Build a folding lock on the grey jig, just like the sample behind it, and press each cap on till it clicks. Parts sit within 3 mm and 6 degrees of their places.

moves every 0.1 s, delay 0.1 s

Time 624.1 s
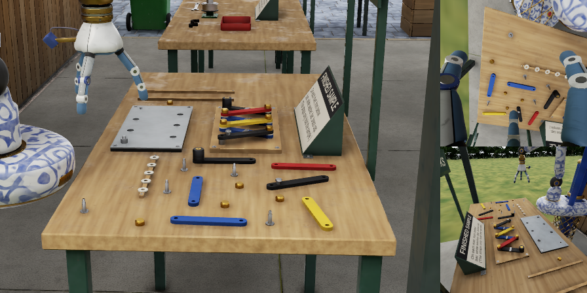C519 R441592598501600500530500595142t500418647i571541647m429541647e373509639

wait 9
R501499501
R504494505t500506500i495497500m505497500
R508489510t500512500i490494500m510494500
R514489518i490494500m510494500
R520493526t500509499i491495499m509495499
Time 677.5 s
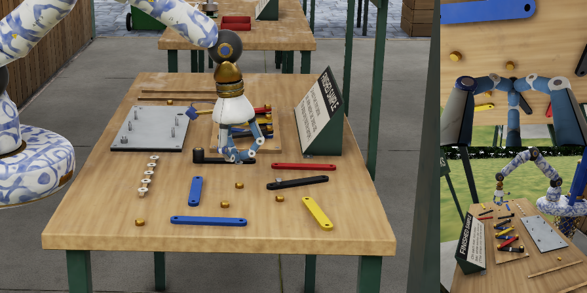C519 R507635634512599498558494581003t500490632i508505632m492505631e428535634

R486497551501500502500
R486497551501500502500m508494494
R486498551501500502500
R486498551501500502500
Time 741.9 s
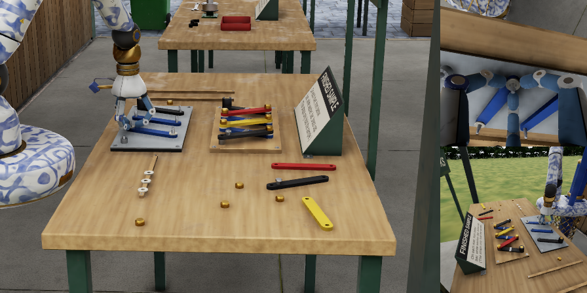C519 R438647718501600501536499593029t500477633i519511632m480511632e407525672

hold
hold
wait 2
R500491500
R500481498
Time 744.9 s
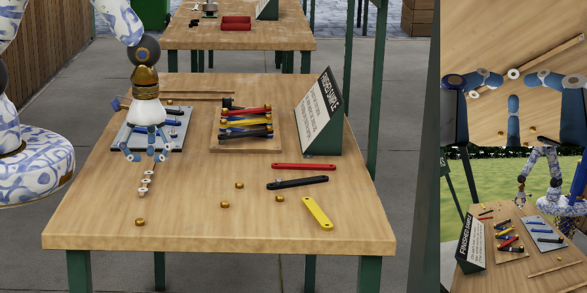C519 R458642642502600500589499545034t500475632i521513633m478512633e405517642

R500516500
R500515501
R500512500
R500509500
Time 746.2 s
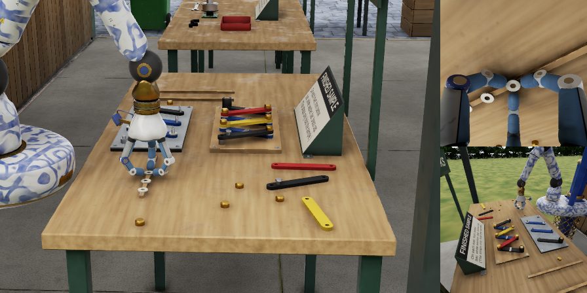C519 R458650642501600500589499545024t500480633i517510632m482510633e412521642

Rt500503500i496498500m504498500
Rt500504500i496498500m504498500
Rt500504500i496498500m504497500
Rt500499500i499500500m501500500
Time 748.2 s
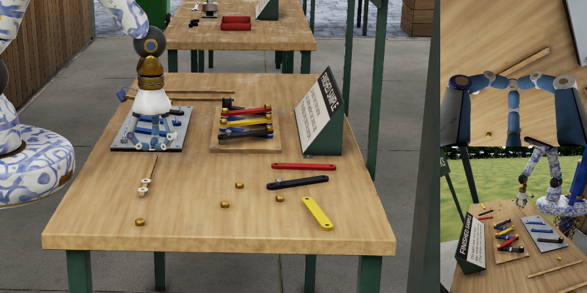C519 R460638660501600500589499545016t500483633i513507632m486508633e405517649

R508493551
R508494551
R509495552
R509497552
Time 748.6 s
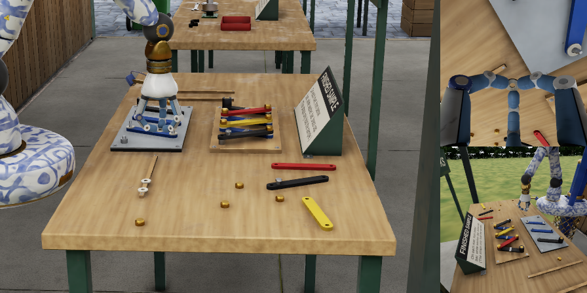C519 R463635679500600500589500545016t500483633i513507632m486508633e406519655

R509499552501500499500e509511525
R508500551
R508501551
R508502549
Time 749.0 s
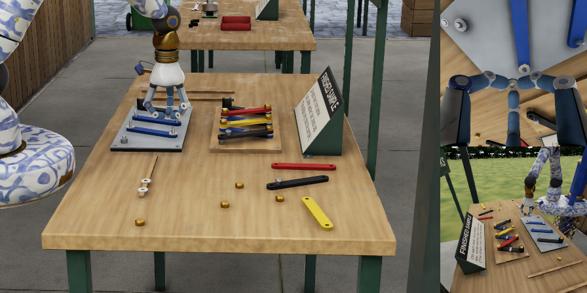C519 R465634702501600500589499545016t500483633i513507632m486508633e410524666

R507504544
R506505538
R505507530
R504508524
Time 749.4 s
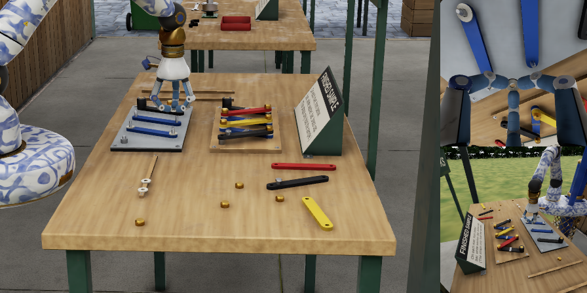C519 R468636722500600500589500545016t500483633i513507632m486508633e415532676

R503508515
R501508508
R500505503
hold
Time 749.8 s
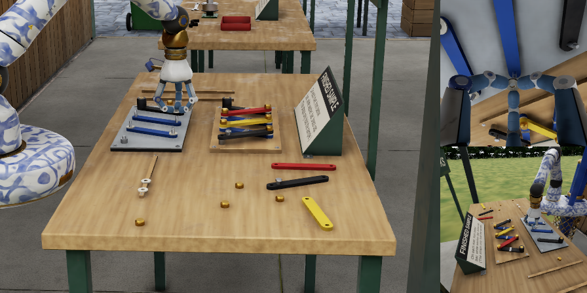C519 R469640729501600501589499545016t500483633i513507632m486508633e417537681

hold
R501502500
R501505501
R500505500
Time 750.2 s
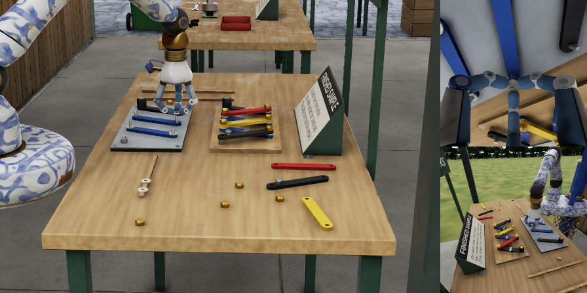C519 R469641730501600501589499545016t500483633i513507632m486508633e417537681

R500504500
R500504500
R500506500
R500507500
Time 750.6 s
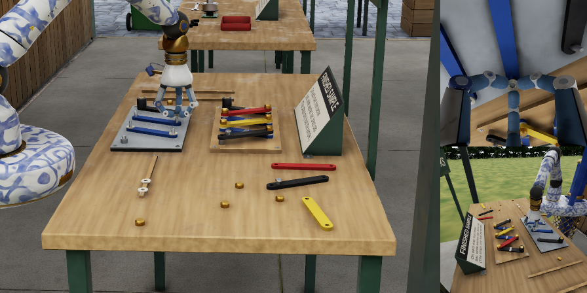C519 R469643730501600501589499545016t500483633i513507632m486508633e418538682

R500508499i497497498m503496497
R500508500
R500507500
hold
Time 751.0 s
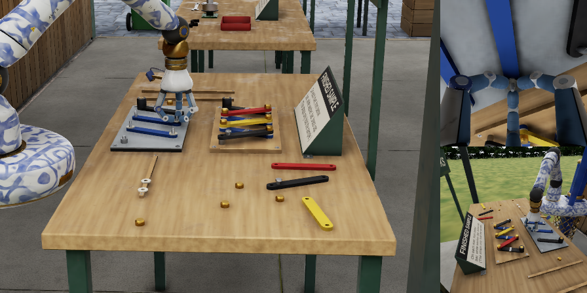C519 R469646730501600501589499545016t500483632i513507633m486507632e419539682

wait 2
Rt500502499i498499499m502499499
Rt500501500i499500500m501500500
Rt500499500i501501500m499501500
Rt500498500i502501500m498501500
Rt500497500i503501500m497501500
Rt500493500i507504500m494504500
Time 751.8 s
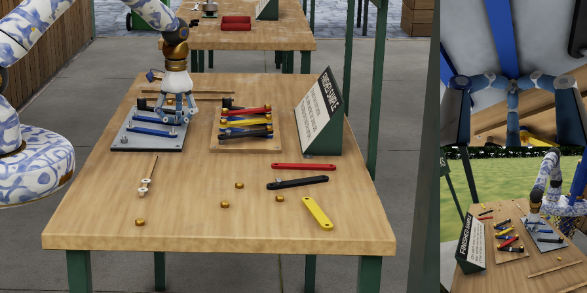C519 R469647730501600501589499545018t500482632i514508633m485507632e419540683

Rt500493500i507505500m494505500
Rt500495500
hold
hold
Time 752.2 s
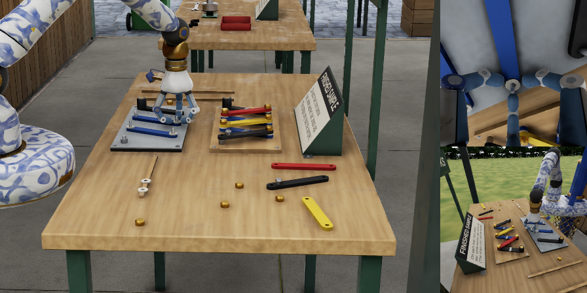C519 R469647730501600501589499545033t500475632i521512633m479512632e419540683

hold
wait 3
R500491500
R499482498
R498478488
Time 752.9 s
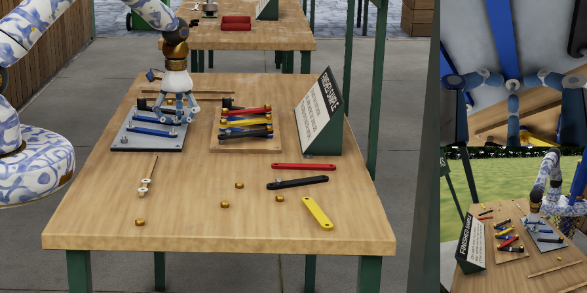C519 R469644730501600501589499545034t500475633i522513633m478512632e418538681

R497479476
R494484463
R492488454
R492492449
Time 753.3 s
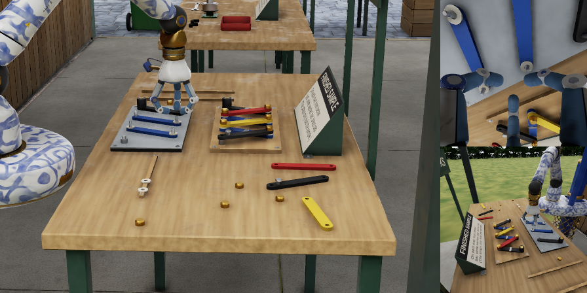C519 R468637720501600501589498545034t500475633i522513633m478512632e415531675

R492494448
R492496447
R492497447
R492498448
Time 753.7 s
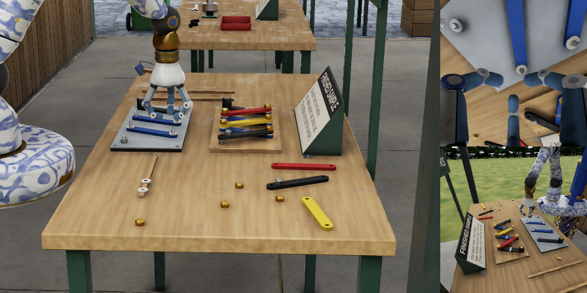C519 R465634698501600501589498545034t500475633i522513633m478512632e409523663

R492499448
R492500448
R492500447
R492501447
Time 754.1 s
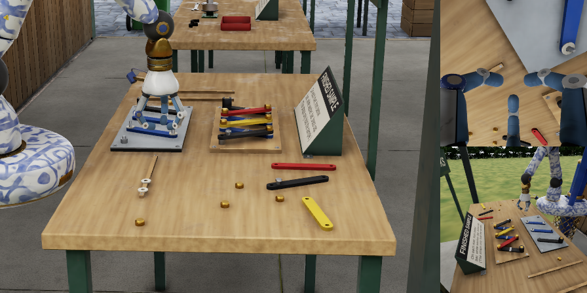C519 R463634672502600501589498545034t500475633i522513633m478512632e404517650

R492502448
R492504449
R492505451
R493506455
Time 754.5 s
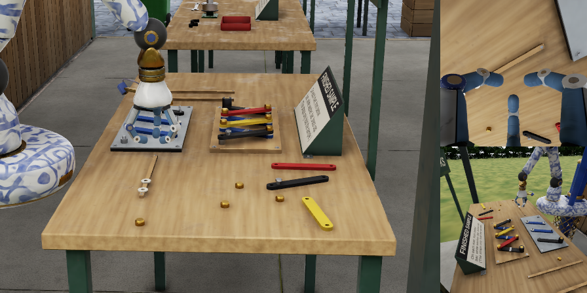C519 R460635652501600501589498545034t500475633i522513633m478512632e402516644

R494507461
R495508468
R496508475
R497508483
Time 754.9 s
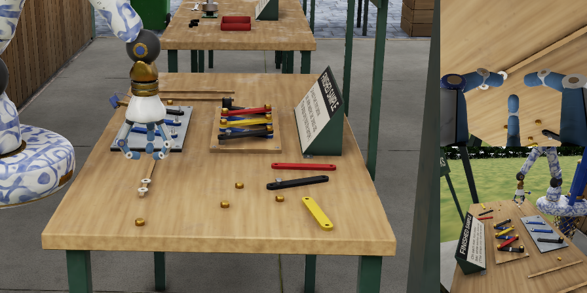C519 R458639633501600501589499545034t500475633i522513633m478512632e403516638

R498508490
R499505496
R500502499
hold
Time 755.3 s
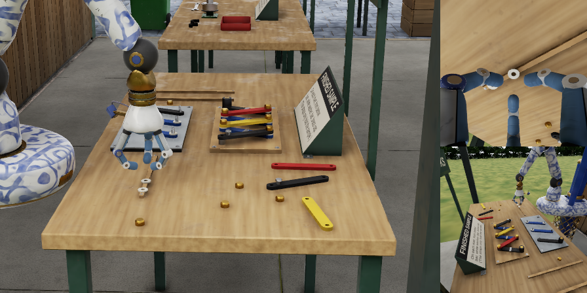C519 R458641629501600500589499545034t500475633i522513633m478512632e404517637

hold
R500506501
R501513501
R501516500e513507503
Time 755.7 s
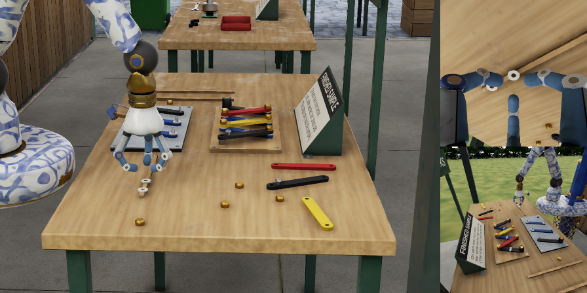C519 R458644629501600500589499545034t500475633i522513633m478512632e407518636

R500515500e513507503
R499513500e510505500
R500509500e507504498
R500505500
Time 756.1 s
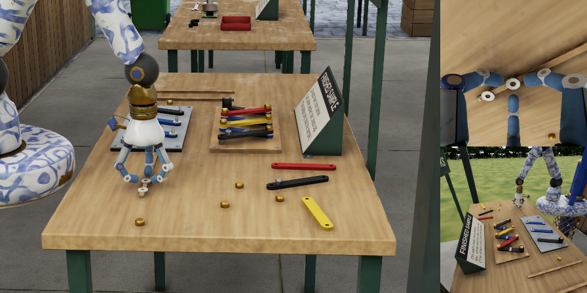C519 R458650629501600500589499545034t500475633i522513633m478512632e411521637

hold
hold
Rt500506500i496498500m504498500
hold
Rt500506500i496498500m504498500
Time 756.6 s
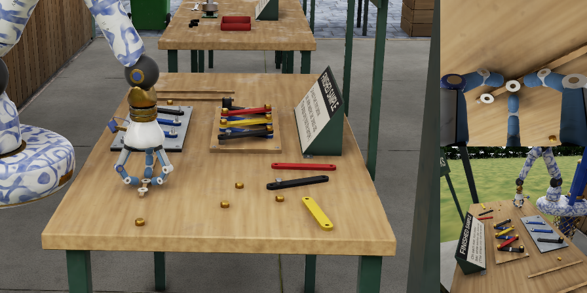C519 R458650630501600500589499545033t500476633i521512632m479512632e412521637

Rt500504500i496498500m504498500
Rt500503500i496498500m504498500
Rt500503500i496498500m504498500
Rt500503500i496498501m504498500
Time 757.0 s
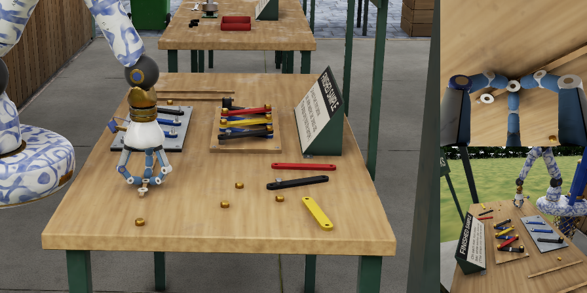C519 R458650629501600500589499545020t500483633i516509632m484509632e412521637

Rt500504500i497498501m504498500
Rt500499500i500499500m501500500
Rt500501498i498498497m503498497
Rt500502497i496497496m504497496
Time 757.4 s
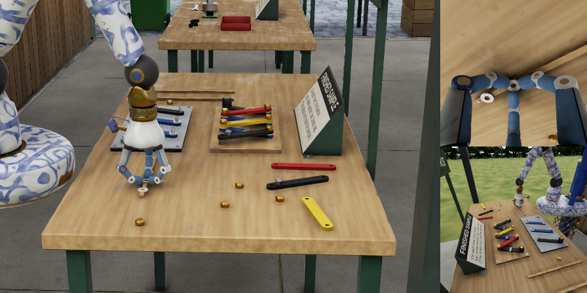C519 R458650629501600500589499545016t500484633i514508633m486509633e411521637

Ri496498497m504497497
Rt500503499i496498498
hold
hold
